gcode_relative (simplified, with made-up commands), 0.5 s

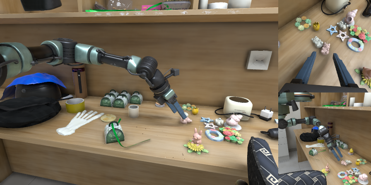R 629 -19 51, 61 -9 -79, -15 -99 0, 50. Camera 171 -422 330, 52 79 -31, 84 -55 1

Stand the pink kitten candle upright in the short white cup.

G91 G1 X22.1 Y-5.1 Z-27.0 A-0.1 B0.0 C2.9 S41.8
